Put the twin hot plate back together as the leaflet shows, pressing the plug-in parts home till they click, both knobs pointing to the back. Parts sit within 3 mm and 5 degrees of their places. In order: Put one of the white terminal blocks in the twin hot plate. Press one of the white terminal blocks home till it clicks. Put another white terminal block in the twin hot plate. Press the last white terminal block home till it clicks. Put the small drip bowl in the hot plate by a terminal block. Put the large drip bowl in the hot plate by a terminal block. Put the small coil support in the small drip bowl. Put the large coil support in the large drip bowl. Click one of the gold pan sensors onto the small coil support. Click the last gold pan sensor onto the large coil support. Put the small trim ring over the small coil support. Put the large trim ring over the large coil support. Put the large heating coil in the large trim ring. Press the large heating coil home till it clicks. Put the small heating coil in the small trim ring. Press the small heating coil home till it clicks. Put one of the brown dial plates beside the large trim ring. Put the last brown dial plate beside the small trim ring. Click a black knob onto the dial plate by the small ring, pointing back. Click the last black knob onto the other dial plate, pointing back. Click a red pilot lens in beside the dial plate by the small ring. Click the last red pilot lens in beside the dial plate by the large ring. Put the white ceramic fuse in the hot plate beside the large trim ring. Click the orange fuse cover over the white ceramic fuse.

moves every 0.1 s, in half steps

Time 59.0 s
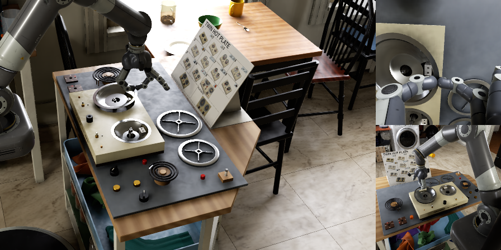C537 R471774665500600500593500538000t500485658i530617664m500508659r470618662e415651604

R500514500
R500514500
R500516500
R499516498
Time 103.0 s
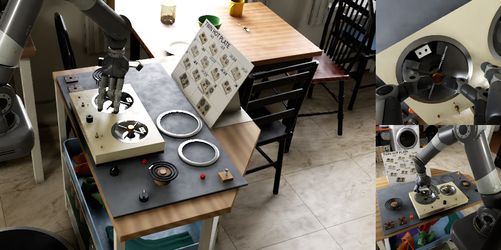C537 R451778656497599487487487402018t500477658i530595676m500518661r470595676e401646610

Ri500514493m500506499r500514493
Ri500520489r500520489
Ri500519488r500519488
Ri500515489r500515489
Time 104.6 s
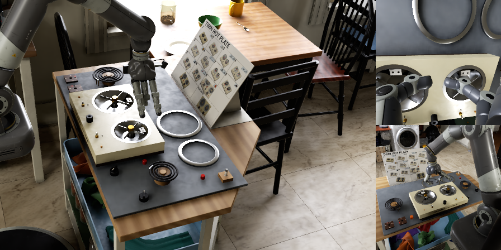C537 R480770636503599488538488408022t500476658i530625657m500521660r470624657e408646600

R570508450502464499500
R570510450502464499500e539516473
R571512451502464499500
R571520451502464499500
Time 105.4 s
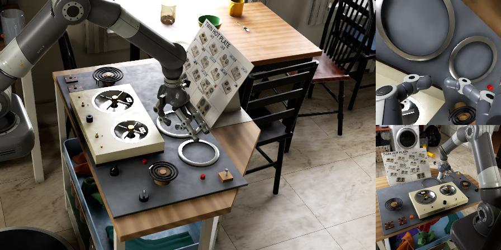C537 R511781615508599493581490442022t500476658i530625657m500521660r470624657e429657590

R544550469502478499500
R533540477502482499500
R520528487502490499500
R510518493502496499500
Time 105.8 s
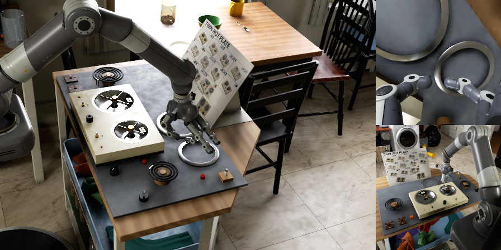C537 R518791610508600495588491454022t500476658i530625657m500521660r470624657e437664587

hold
R500500500499500498500
hold
hold
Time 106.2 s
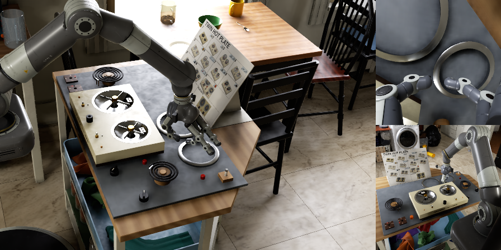C537 R519791609509599495588490454022t500476658i530625657m500521660r470624657e437665587

hold
R500510500
R498520501
R500524500
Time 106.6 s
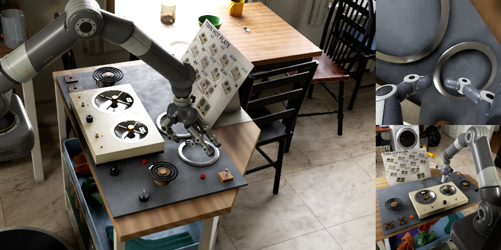C537 R519794609509600495588490454022t500476658i530625657m500521660r470624657e438666587

R500522500
R500518500
R500512500
R500504500502500499500
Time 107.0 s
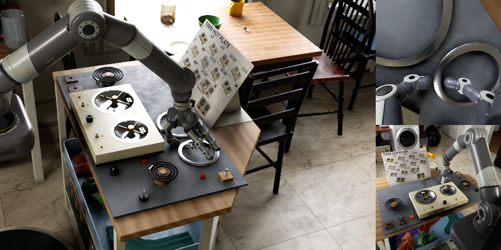C537 R519797609509600495588490454022t500476658i530625657m500521660r470624657e439667588

Rt500504500m500496500
Rt500505500m500495500
Rm500495500
Rt500504500m500495500
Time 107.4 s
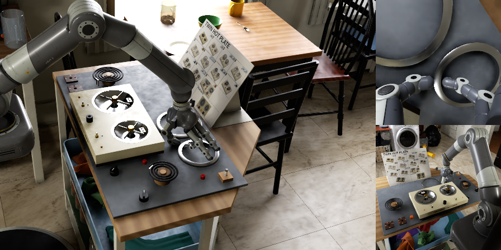C537 R519798610509600496588490454014t500480657i530625657m500517660r470624657e439667587

Rm500495500
Rt500503500m500495500
Rt500499500m500499499
Rt500506496i500497503m500488493r500497503
Rt500512492i500493506m500479486r500495505
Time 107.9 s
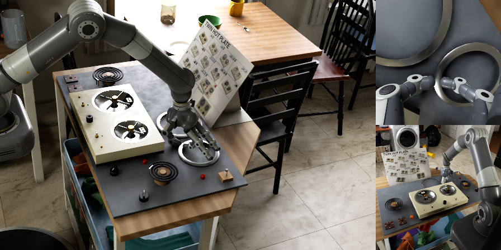C537 R519798609509599496588490454007t500482657i530625657m500513659r470624657e439667587

Rt500511493i500493506m500482489r500493506
Rt500513493i500493506m500480489r500492506
Rt500514492i500493506m500480488r500492506
Rm500479487r500492506
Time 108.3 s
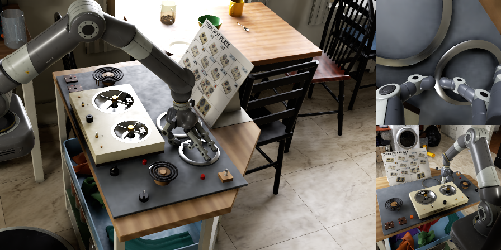C537 R519797609509599496588490454006t500483658i530616665m500512659r470615665e439667587

Rm500478486r500492505
Rt500515491r500493505
Ri500498501m500477485r500494504
Rt500516490r500494503
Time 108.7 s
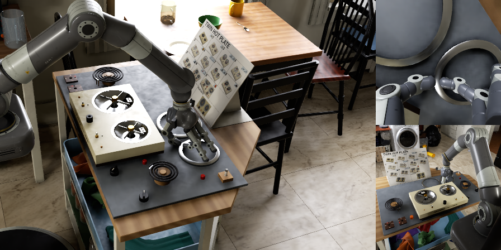C537 R519797609509599495588490454006t500483658i530612668m500512660r470607670e439667587

R500496500i500497502m500476484r500497502
R500490500i500495503m500475483r500496502
R500476500t500517489i500495503r500495503
R500464500i500496502m500474482r500496502
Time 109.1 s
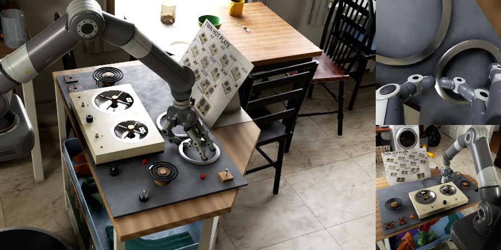C537 R519795609509599496588490454006t500483658i530607671m500512660r470603672e438666587

R500470500i500495502m500473481r500496502
R500482500t500518488i500495503r500496502
R500492500i500494503m500472480r500496502
Rt500517488i500494503m500474481r500496502
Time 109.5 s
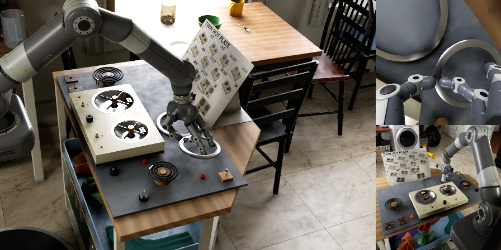C537 R519790609509599496588490454005t500483658i530601674m500512660r470599674e436664587

Rt500514491i500494503m500478485r500495502
Rt500511493i500493503m500483489r500494503
R499498498t500508495m500486492r500495502
R492484499500498500500i500497501r500498501
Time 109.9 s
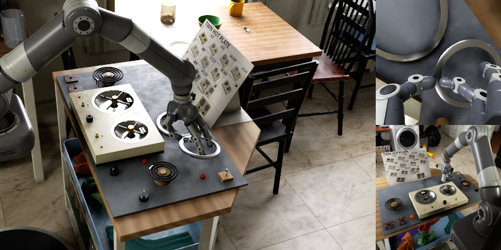C537 R519790609509600496588490454005t500483658i530593677m500512660r470593677e436664587

R480466500500496500500i500500499
R466446501502494499500i500501499m500486491r500501499e461458482
R452434499503492498500
R435438497504488499500t500509495i500502500m500484490r500502499
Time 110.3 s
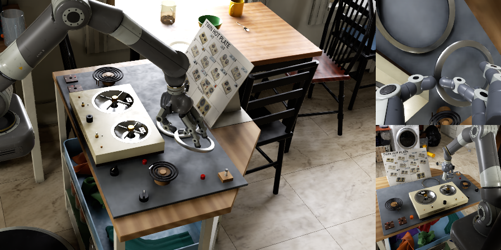C537 R512780609510599497590489458005t500483657i530593677m500512661r470593677e428655583

R420450501504486499500t500511493m500481487
R410462501504484499500t500513492i500501500m500478485
R404472500504484499500t500515490m500476482
R402478499506484501500t500517489m500473479
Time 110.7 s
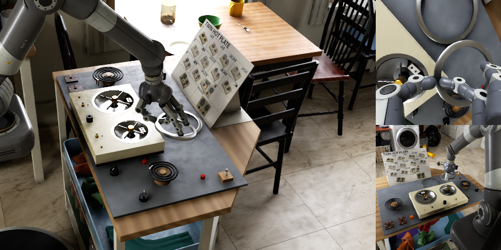C537 R492771610512599502594489469005t500484657i530595676m500512661r470595676e410643579

R400482501506482501500t500518488m500470477
R399490499506482501500
R400498501506484501500
R407510500506484501500
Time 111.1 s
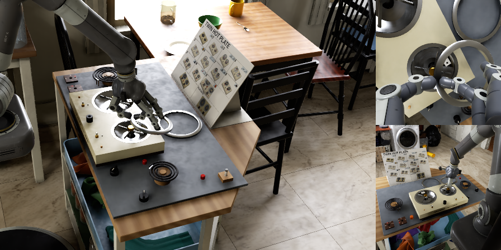C537 R470768610513599508598489481005t500484657i530595676m500512661r470595676e392635577

R419522499506486501500
R437530500504490502500
R456530498504492502500
R474528499t500517489i500499500m500472478r500499500
